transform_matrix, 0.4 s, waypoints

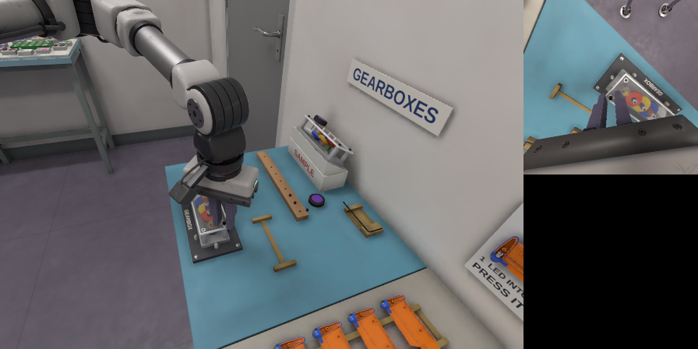R 509 -314 66, 0 0 -100, -20 98 0, 15. Base. Camera 241 -512 444, 70 33 -63, 47 -88 5
matrix: -0.981 -0.195 0.000 0.509 -0.195 0.981 0.004 -0.314 0.000 0.004 -1.000 0.066; gripper: 0.015
base: 0.000 0.000 0.000

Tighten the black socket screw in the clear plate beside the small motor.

matrix: -0.424 -0.906 -0.003 0.509 -0.906 0.424 0.002 -0.314 0.000 0.003 -1.000 0.067
